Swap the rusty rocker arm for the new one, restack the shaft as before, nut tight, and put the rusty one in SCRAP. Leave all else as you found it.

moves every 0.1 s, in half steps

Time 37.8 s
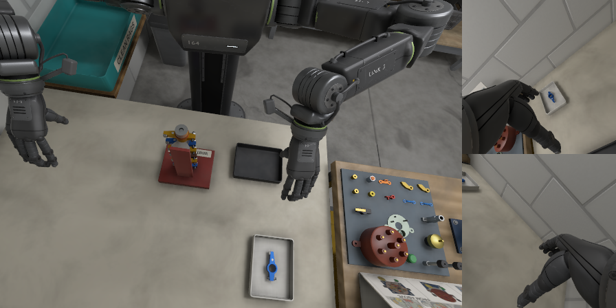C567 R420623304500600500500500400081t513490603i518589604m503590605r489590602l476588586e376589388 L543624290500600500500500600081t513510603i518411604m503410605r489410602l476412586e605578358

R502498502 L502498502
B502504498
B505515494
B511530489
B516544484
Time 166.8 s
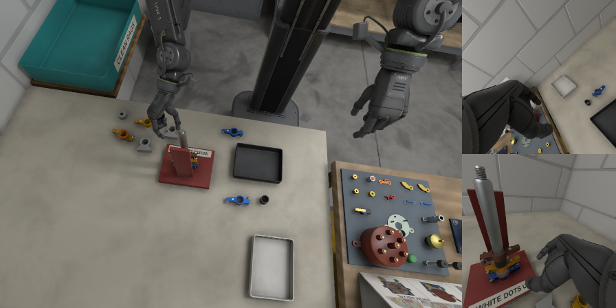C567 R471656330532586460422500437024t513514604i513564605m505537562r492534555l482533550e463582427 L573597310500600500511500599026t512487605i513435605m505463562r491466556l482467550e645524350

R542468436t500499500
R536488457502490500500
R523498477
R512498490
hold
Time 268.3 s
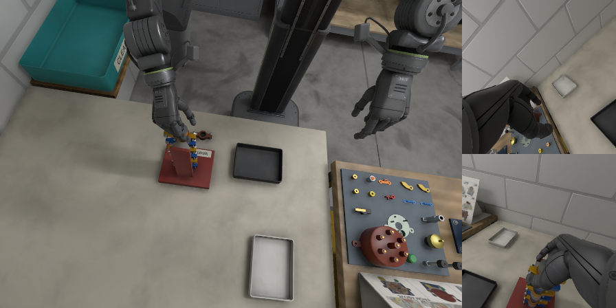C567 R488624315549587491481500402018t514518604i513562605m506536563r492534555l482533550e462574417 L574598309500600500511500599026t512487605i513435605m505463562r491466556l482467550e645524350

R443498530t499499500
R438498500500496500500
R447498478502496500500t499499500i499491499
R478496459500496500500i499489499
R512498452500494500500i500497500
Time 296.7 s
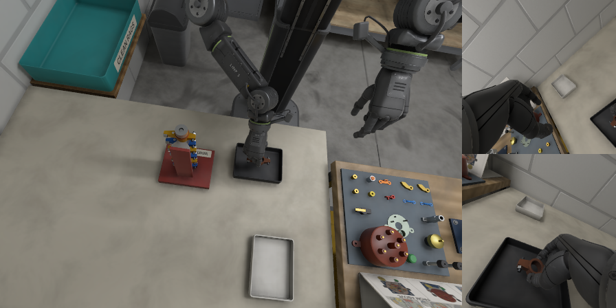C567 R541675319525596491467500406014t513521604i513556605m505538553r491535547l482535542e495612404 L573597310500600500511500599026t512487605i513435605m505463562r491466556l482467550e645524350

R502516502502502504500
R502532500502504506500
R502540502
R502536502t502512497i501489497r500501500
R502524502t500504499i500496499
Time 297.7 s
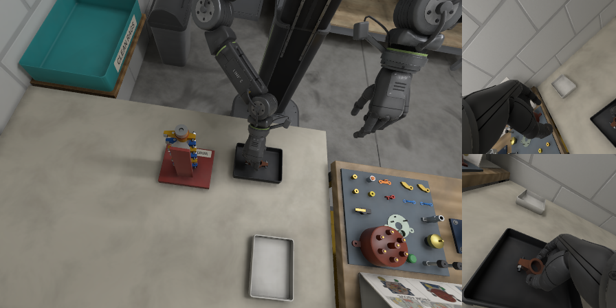C567 R541682319522597492465500406018t513518605i514559605m505538553r491535547l482535542e499615404 L573597310500600500511500599026t512487605i513435605m505463562r491466556l482467550e645524350

Ri500507500m500499504r500500503l500499503
Ri499506500m500498506r500499503l501498505
Rt499498500m500499506r500499506l500499503
Rm500500505l501498503
Rl501499503
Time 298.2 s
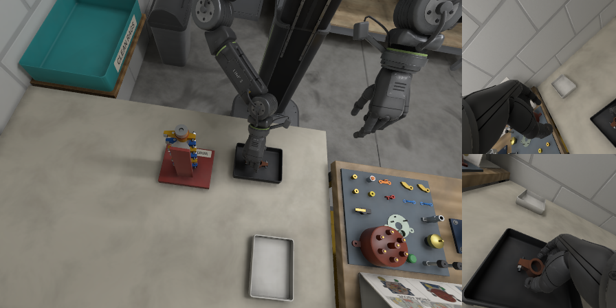C567 R541682319522597492465500406026t513513605i513566605m505536560r492533553l482533547e499615404 L573597310500600500511500599026t512487605i513435605m505463562r491466556l482467550e645524350

Rm500500502r500500502
hold
Rm500500501l500500501
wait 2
R502480502e492490494
R502460504t500499500i500501500e482486493
R502434508
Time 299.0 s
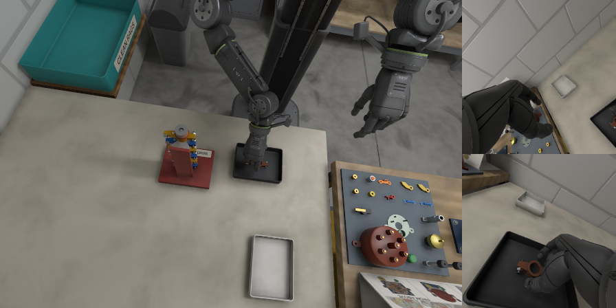C567 R542679319522597492465500406027t512512605i513566605m505537562r492533555l482533550e498614404 L573597310500600500511500599026t512487605i513435605m505463562r491466556l482467550e645524350

R504416512t500498500i500503500
R507396520t500497500i500504500
R511384526i500502500
R513380531t500496500i500504500e462470499
R513386531i500502500
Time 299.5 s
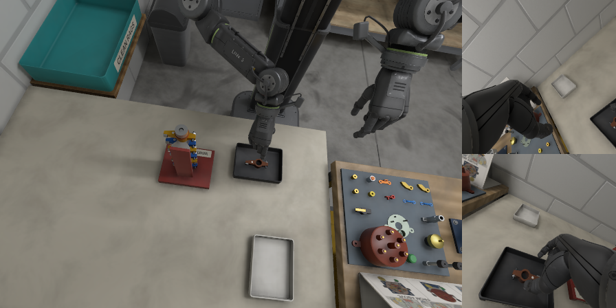C567 R543658323522597491465500406033t512508605i513571605m505537562r492533555l482533550e490609405 L573597310500600500511500599026t512487605i513435605m505463562r491466556l482467550e645524350

R511408524t500496500i500503500
R507434518i500502500
R506460510
R504480506
hold
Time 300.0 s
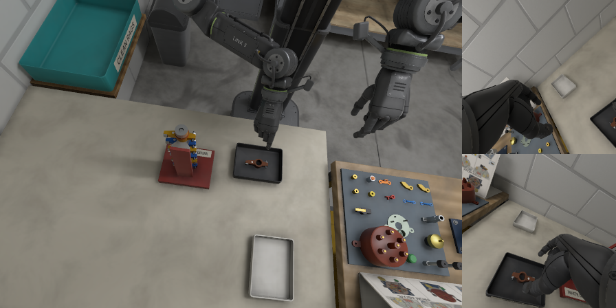C567 R544648326522597491465500406037t512505605i513573605m505537562r492533555l482533550e487606404 L573597310500600500511500599026t512487605i513435605m505463562r491466556l482467550e645524350

hold
hold
hold
hold
hold
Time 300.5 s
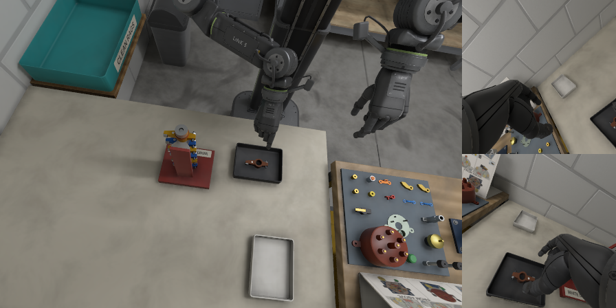C567 R544647326522597492465500406037t512505605i513573605m505537562r492533555l482533550e487606404 L573597310500600500511500599026t512487605i513435605m505463562r491466556l482467550e645524350

hold
hold
hold
hold
hold
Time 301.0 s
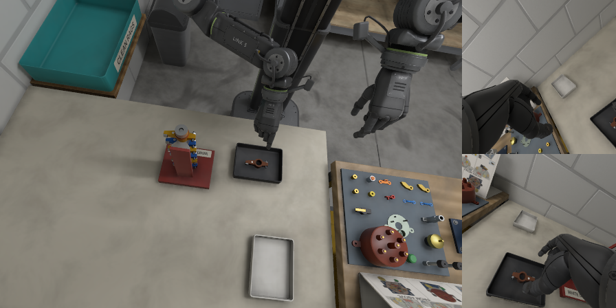C567 R544647326522597492465500406037t512505605i513573605m505537562r492533555l482533550e487606404 L573597310500600500511500599026t512487605i513435605m505463562r491466556l482467550e645524350

done
